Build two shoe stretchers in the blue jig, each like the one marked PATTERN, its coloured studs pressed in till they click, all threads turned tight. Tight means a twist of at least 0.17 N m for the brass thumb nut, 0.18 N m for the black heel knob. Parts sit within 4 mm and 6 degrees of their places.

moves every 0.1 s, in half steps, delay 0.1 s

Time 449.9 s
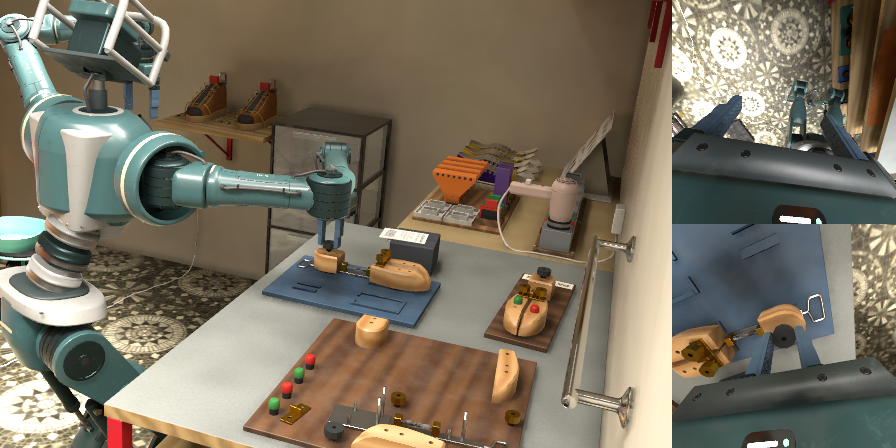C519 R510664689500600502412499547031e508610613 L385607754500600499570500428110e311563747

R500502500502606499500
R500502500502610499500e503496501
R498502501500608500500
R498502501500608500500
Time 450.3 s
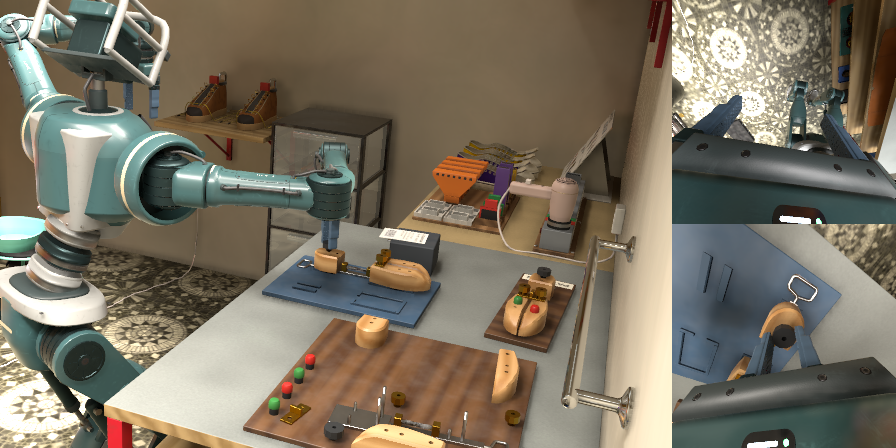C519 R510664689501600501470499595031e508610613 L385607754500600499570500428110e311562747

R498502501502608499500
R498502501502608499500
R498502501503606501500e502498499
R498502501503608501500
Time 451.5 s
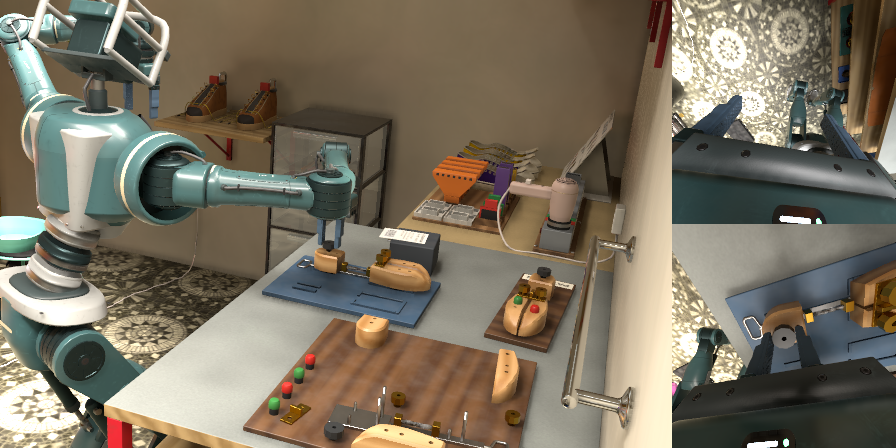C519 R510664690500600500588500452031e508611614 L385607754500600499570500428110e311562747

R500502500502606499500e501496502
R500502500502606499500
R500502500502608499500
R500502500502608499500
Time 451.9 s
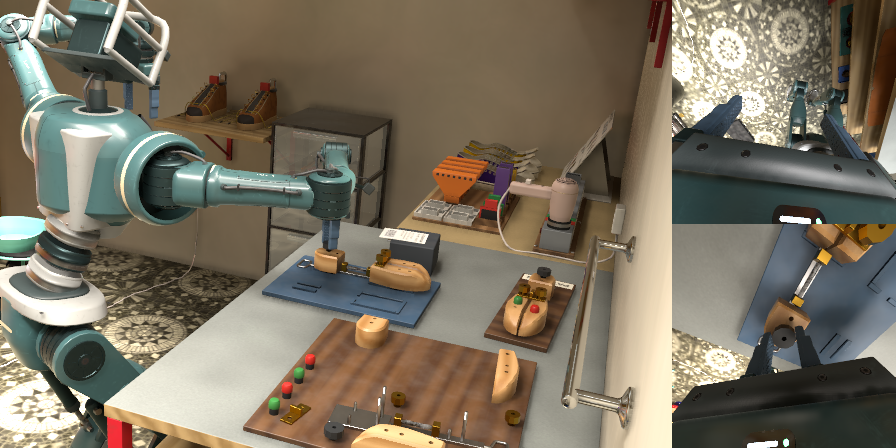C519 R510664690500600500528500404031e508610614 L385607754500600499570500428110e311562747

R500502500502608499500
R500502500502606499500e501496497
R500502500503606501500
R500502500503608501500
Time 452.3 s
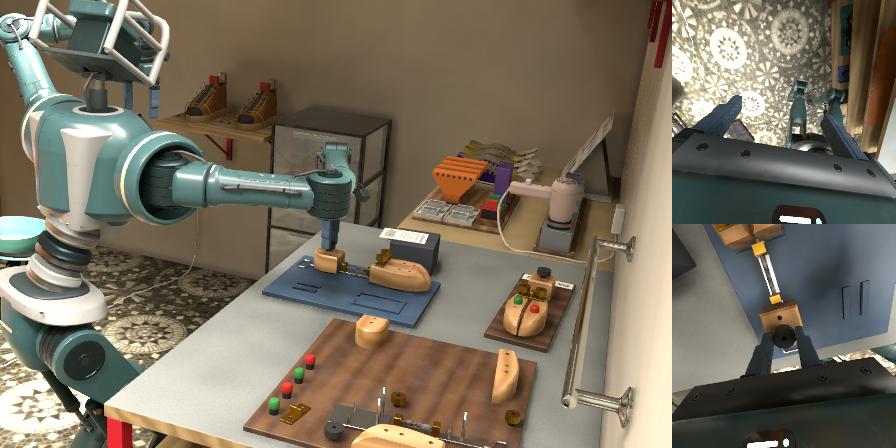C519 R510664689500600500451500413031e508610614 L385607754500600499570500428110e311562747

R500502500502608499500
R500502500502600499500
R500502500502564499500
R500502500502524499500
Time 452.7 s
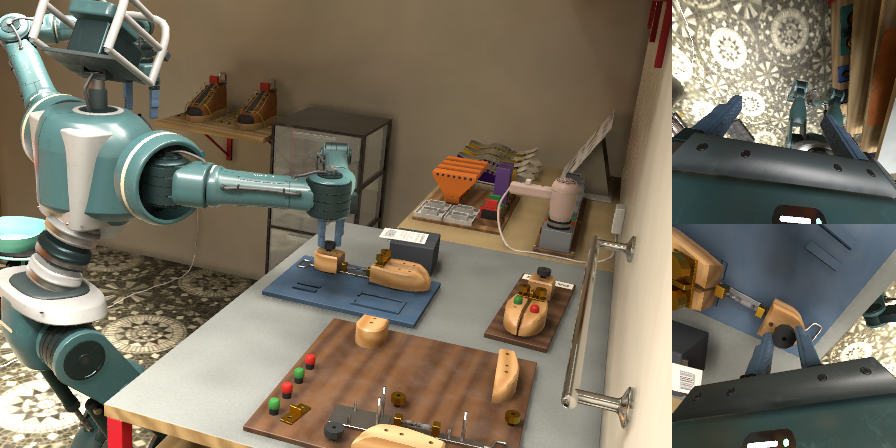C519 R510664689500600501405500468031e508611613 L385607754500600499570500428110e311562747

hold
hold
R500502500499500498510
R501502502499492498506
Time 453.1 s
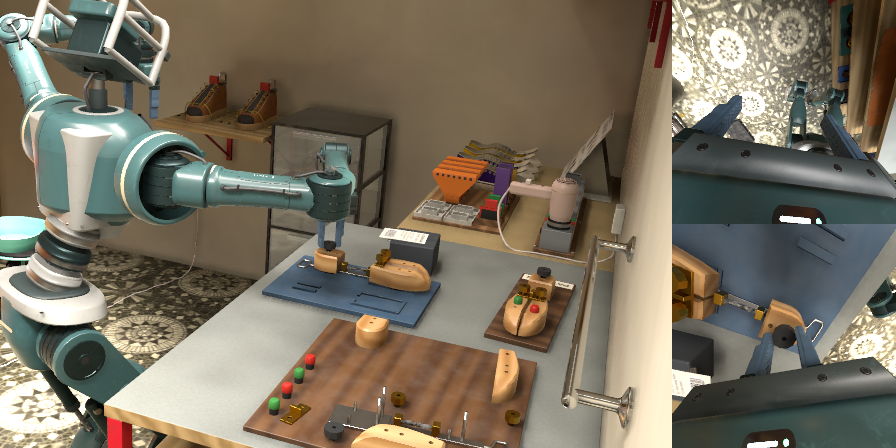C519 R510664689500600501404500473031e508611613 L385607754500600499570500428110e311562747

R501502502499450498500
R500502500499406498500e501494502
R498502501500384500500
R500500500498378501500
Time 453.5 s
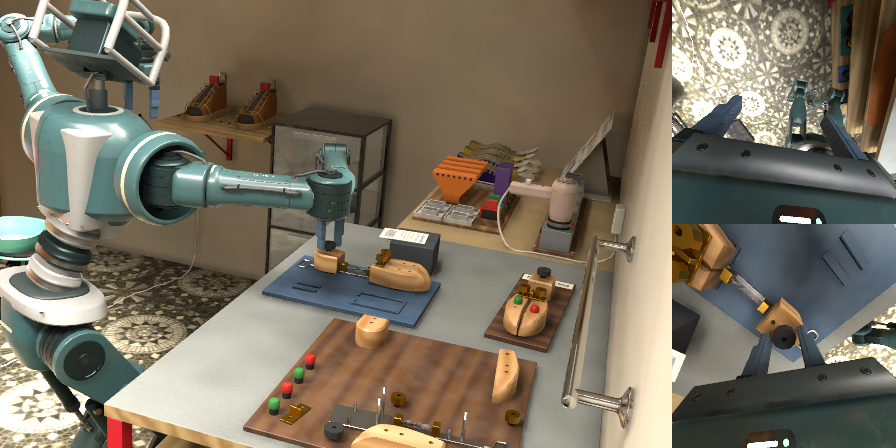C519 R510665689501600501425501433037e508611614 L385607754500600499570500428110e311562747

R500500500498378501500
R500500500499378498500
R500500500499380498500
R500500500498380501500
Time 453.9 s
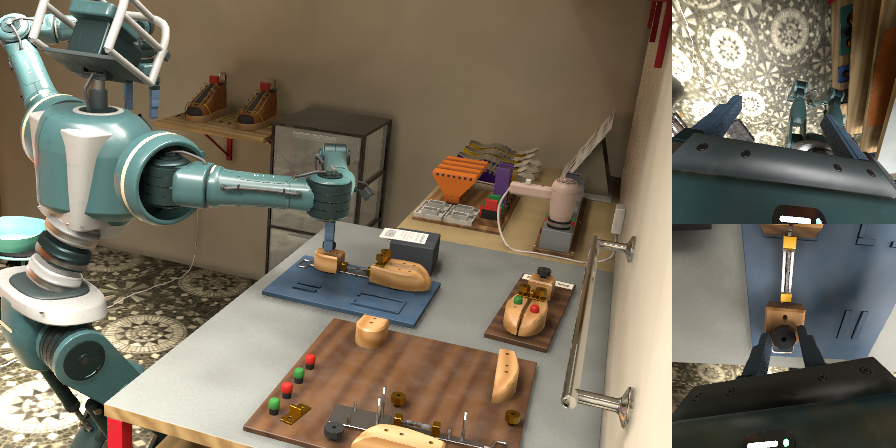C519 R510665690501600501505501400037e508611614 L385607754500600499570500428110e311562747

R500500500498378501500e501494502
R500500500498378501500
R500498500500380500500
R500500500500380500500
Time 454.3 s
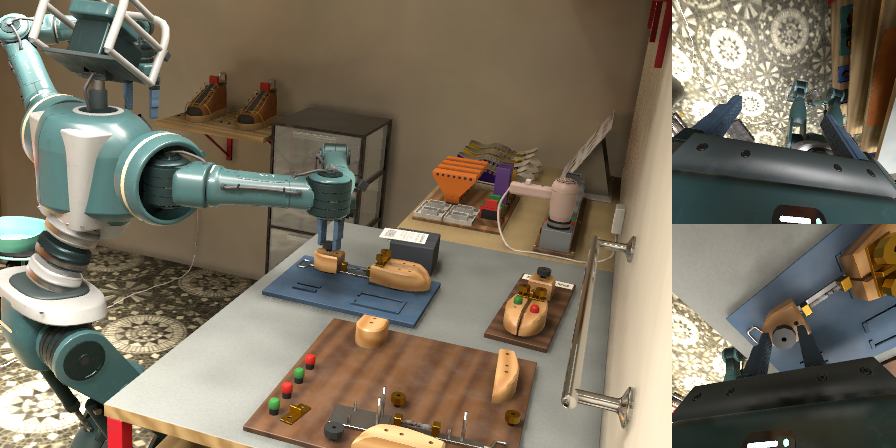C519 R510665690500600500581500441037e508610614 L385607754500600499570500428110e311562747

R500500500500380500500
R500500500497380499500
R500500500497378499500e501494502
R500500500498380501500
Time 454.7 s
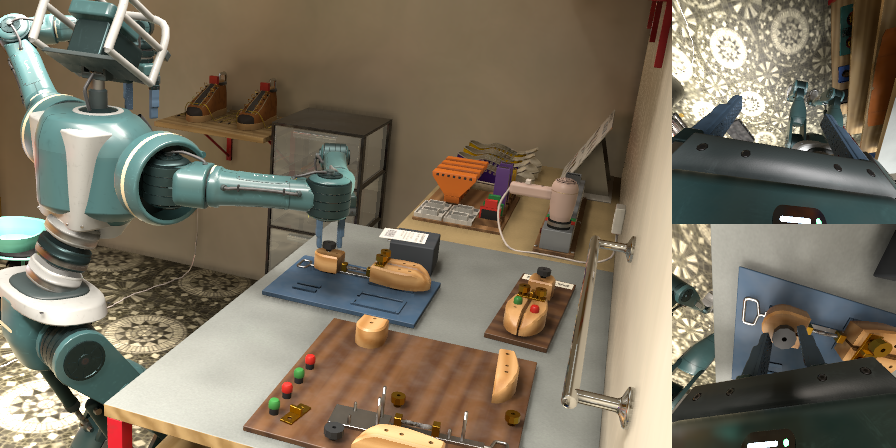C519 R510665690501600500597499525037e508611614 L385607754500600499570500428110e311562747

R501500502498378501500
R500500500498378501500
R500500500500380500500
R500500500500380500500
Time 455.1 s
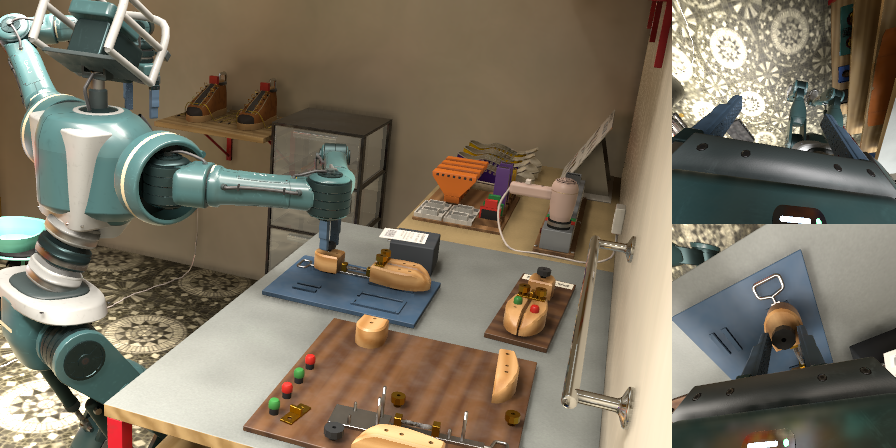C519 R510664690501600500541499591037e508610614 L385607754500600499570500428110e311562747

R500500500498380501500
R500500500497378499500e501494502
R500500500497380499500
R500500500498378501500
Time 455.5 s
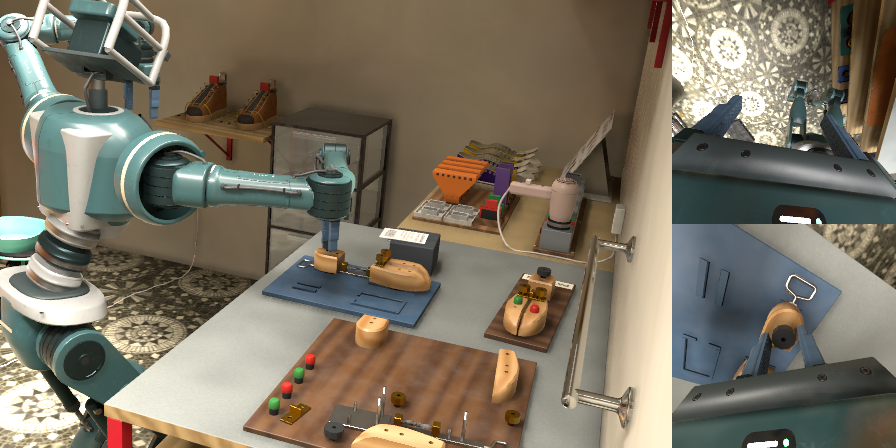C519 R510665690501600501456500590037e508611614 L385607754500600499570500428110e311562747

R500500500498378501500
R500500500500388500500
R500500500500430500500
hold
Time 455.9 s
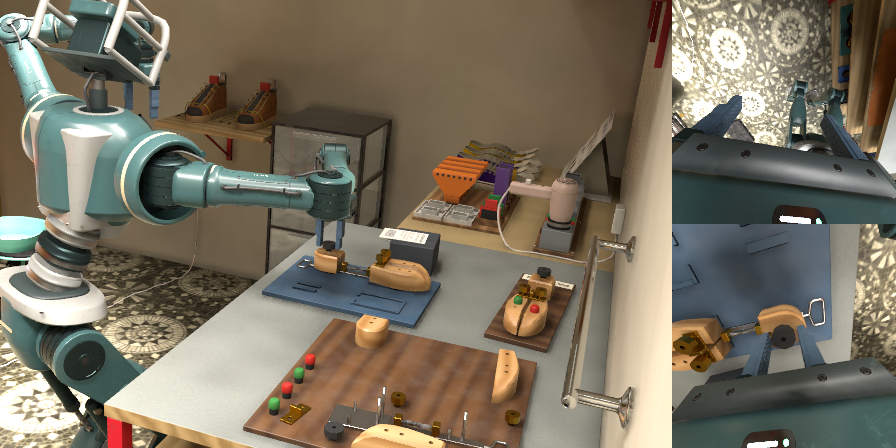C519 R510664690501600501404500528037e508611614 L385607754500600499570500428110e311562747

R500500500500496500500
hold
hold
R500500500500500500488
hold
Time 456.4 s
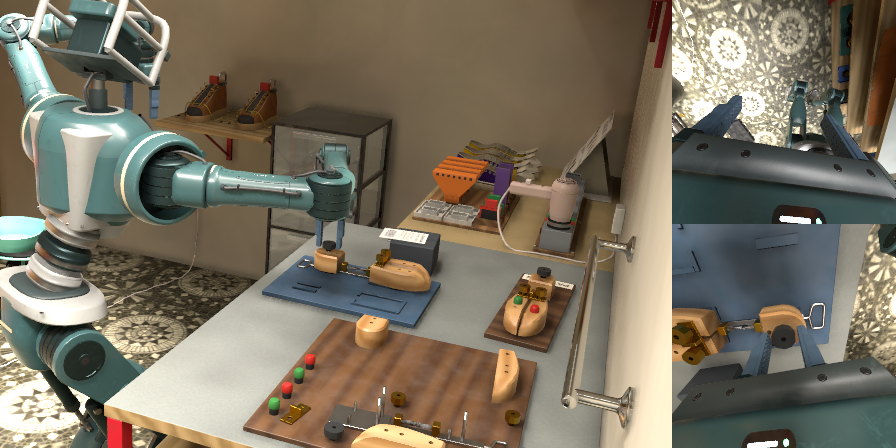C519 R510664690501600501403500523037e508611614 L385607754500600499570500428110e311562747

hold
hold
R500500500500508500500
R500500500500546500500
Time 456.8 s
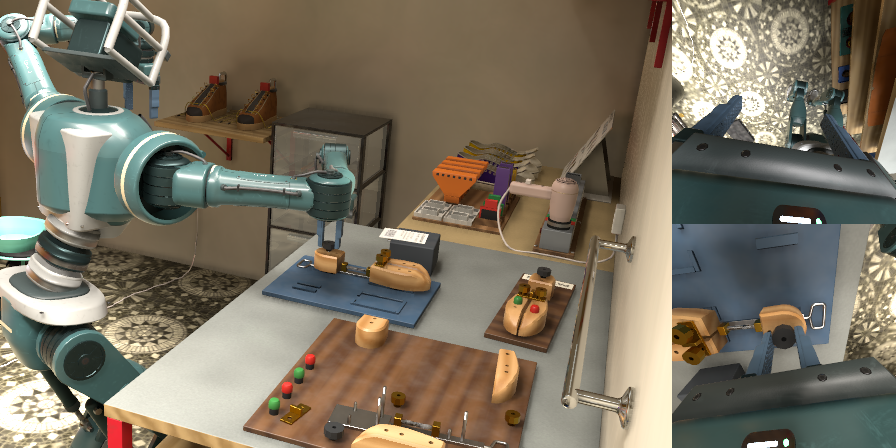C519 R510664690501600501403500523030e508611613 L385607754500600499570500428110e311562747

R500500500500588500500e501496502
R500500500500608500500
R500500500502612499500
R500500500502610499500
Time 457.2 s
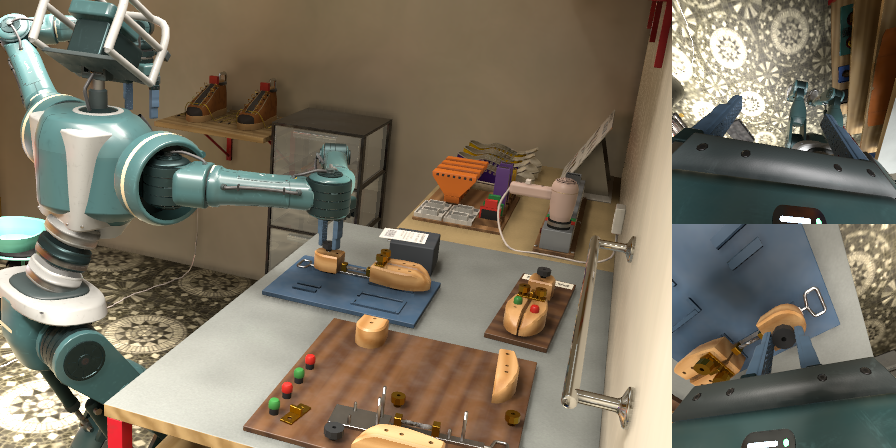C519 R510664690501600500428500570030e508610614 L385607754500600499570500428110e311562747

R500500500502612499500e502496499
R500500500503614501500
R500500500503614501500
R500500500503610501500
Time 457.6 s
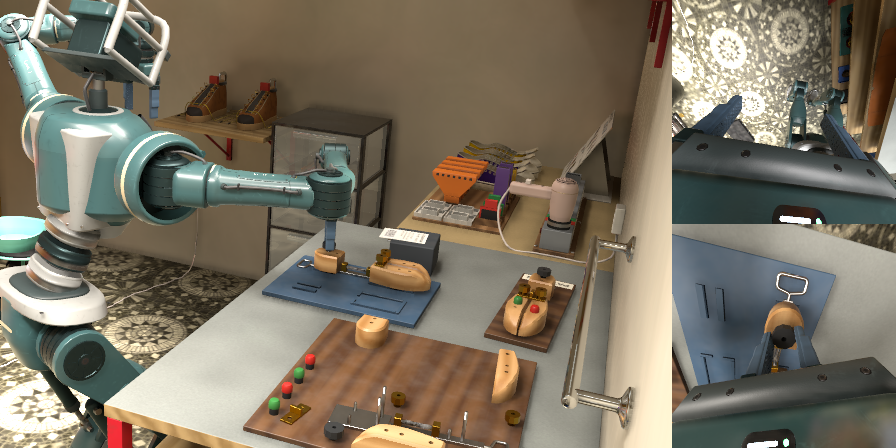C519 R510664689501600500502500600030e508610614 L385607754500600499570500428110e311562747

R500500500502610499500
R500500500502612499500e502496499
R500500500502612499500
R500500500502614499500
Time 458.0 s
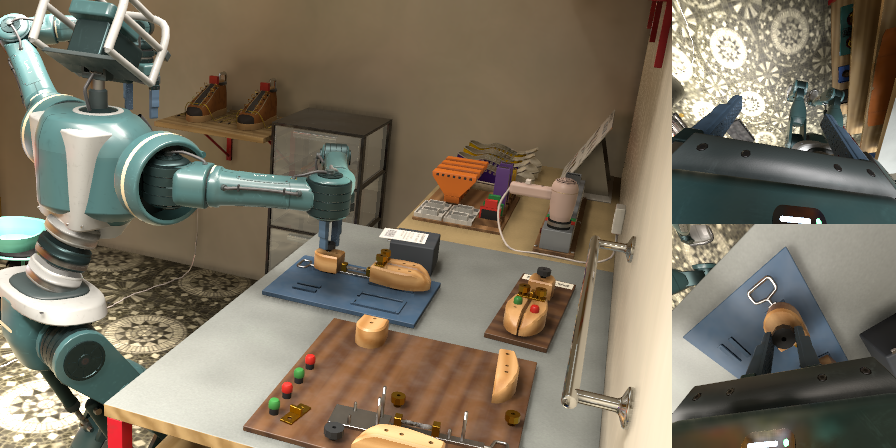C519 R510665689500600500574500567030e508610614 L385607754500600499570500428110e311562747

R500500500502612499500
R500500500501612497500
R501500502501612497500
R501500502502612499500e502494499
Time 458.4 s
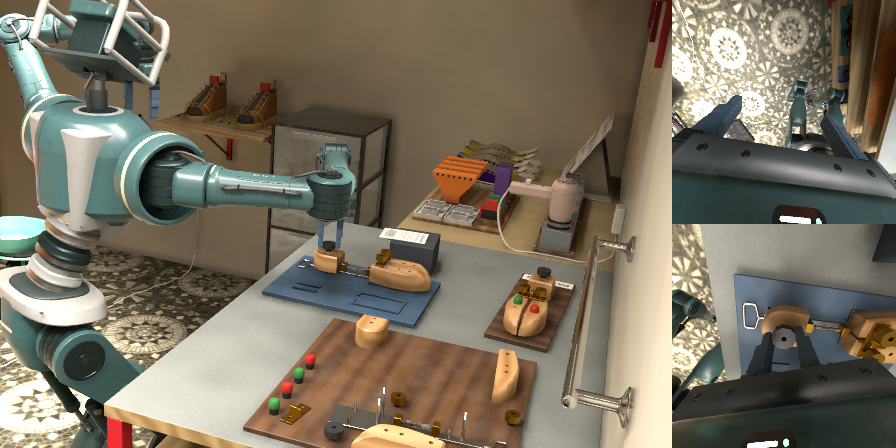C519 R510665689500600501600500491030e508611614 L385607754500600499570500428110e311562747

R500500500502612499500
R500500500502614499500
R500502500500612500500
R500500500500612500500
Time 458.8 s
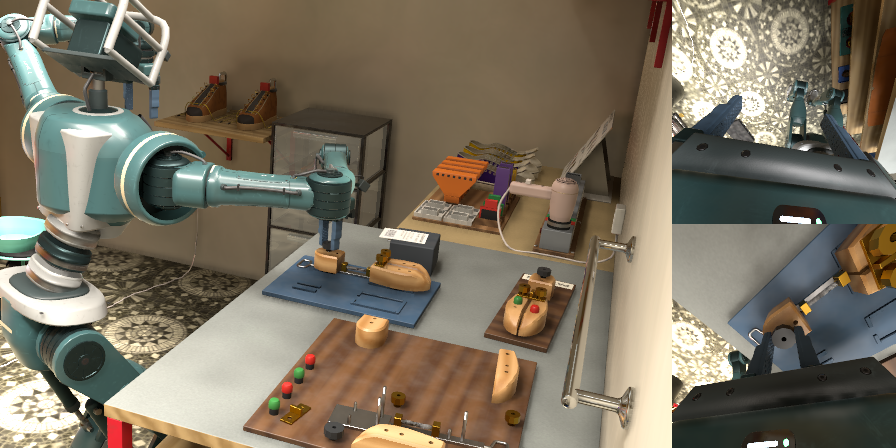C519 R510665690501600501560500420030e508610614 L385607754500600499570500428110e311562747

R500500500502612499500
R500500500502612499500e501496497
R500500500502612499500
R500500500502612499500
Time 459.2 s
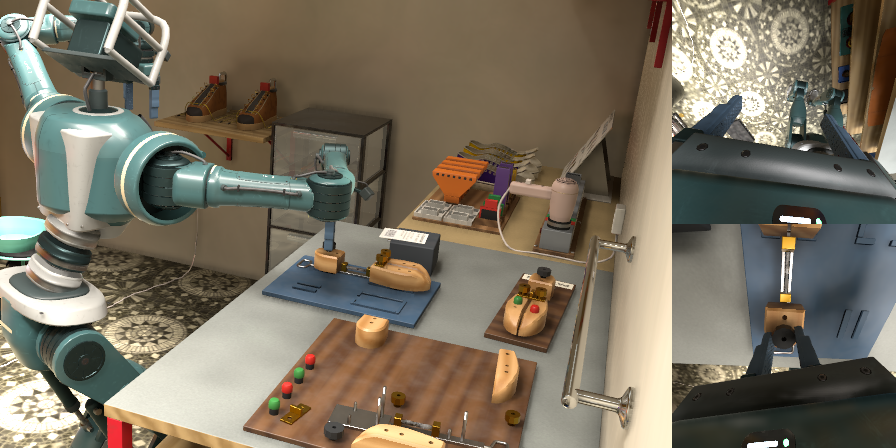C519 R510665690501600500483500402030e508611614 L385607754500600499570500428110e311562747

R500500500503612501500
R500500500503612501500
R500500500502606499500e501496497
R500500500500568500500
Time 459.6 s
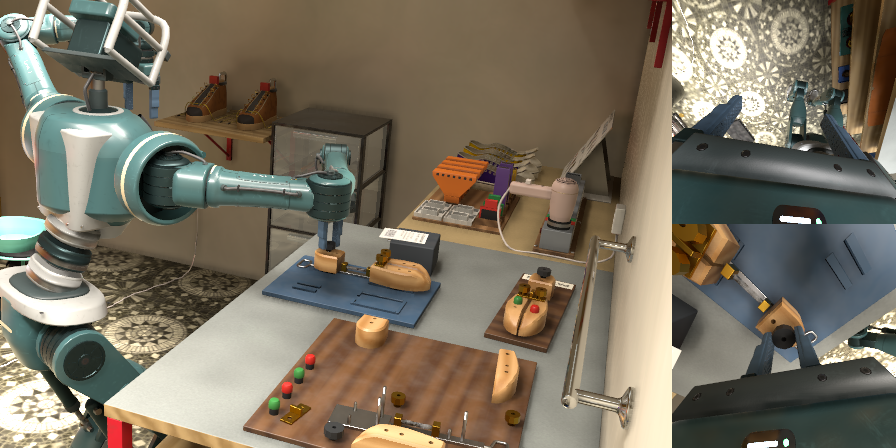C519 R510665690500600501416501446030e508611614 L385607754500600499570500428110e311562747

hold
hold
hold
R500500500499452498510
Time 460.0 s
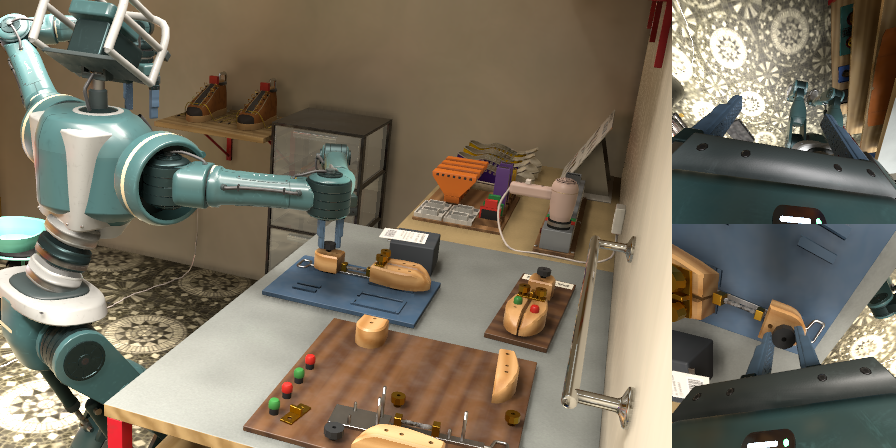C519 R510665690500600501404500473030e508611614 L385607754500600499570500428110e311562747

R500500500499404498507
R500500500500384500500
R500500500498384501500
R500500500498382501500
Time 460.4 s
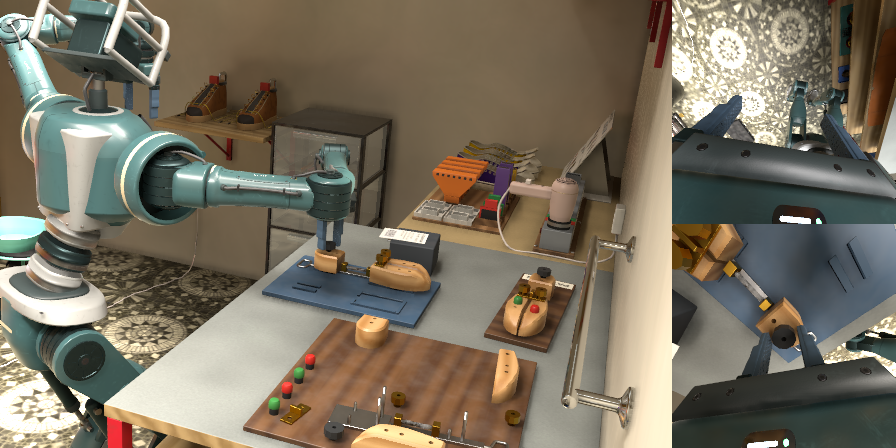C519 R510665690501600501432501426037e508611614 L385607754500600499570500428110e311562747

R500502500498384501500e501494502
R500502500500382500500
R500500500499382498500
R500498500499384498500
